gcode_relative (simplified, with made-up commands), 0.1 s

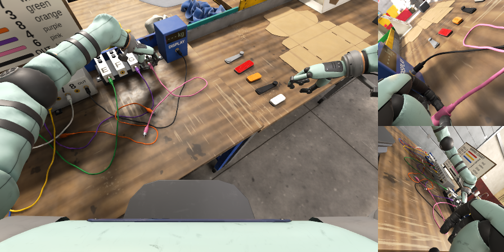R 430 -321 143, 4 29 -96, 14 94 30, 14, tips 14 21 91, 14 58 92, 5 36 62. L 633 157 42, -7 -5 -100, -53 85 0, 2, tips 15 -28 90, 16 -48 92, 5 -37 53. Base. Head 0 57. Camera 111 -2 528, 45 0 -89, 0 -100 0

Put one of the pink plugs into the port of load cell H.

T1 G91 G1 X-0.4 Y-0.4 Z0.0 A0.0 B0.0 C0.0 S13.8
T2 G91 G1 X3.6 Y2.7 Z0.1 A0.0 B0.0 C0.0 S0.0
